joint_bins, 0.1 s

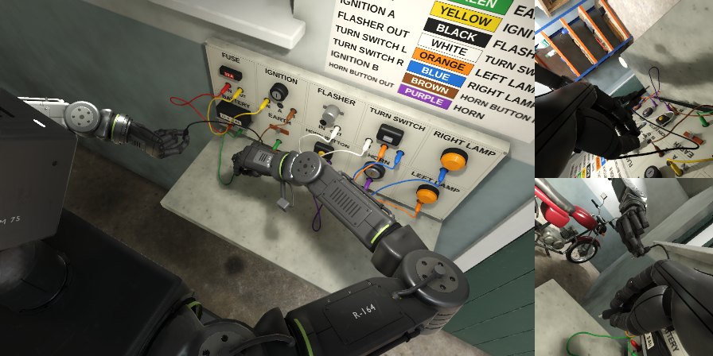R joints 73 43 -92 105 132 -28 -73, 449 16 183, 8 49 -87, -9 87 49, 4, tips 11 30 105, 20 46 106, 5 47 106, -9 36 47, -18 35 43. L joints 61 84 -82 134 131 -14 -155, 430 158 245, 87 -43 -24, 48 84 24, 7, tips 13 -29 105, 19 -48 106, 6 -48 105, -9 -35 47, -18 -35 43. Torso joints 764. Base. Camera 79 -265 868, 47 27 -84, 49 -87 -1

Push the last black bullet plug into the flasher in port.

128 128 128 128 128 128 128 0 128 128 128 128 128 128 128 128 128 128 128 128 128 128 128 128 128 128 128 129 128 127 0 127 128 128 129 128 127 128 129 128 128 127 128 128 128 128 128 128 128 128
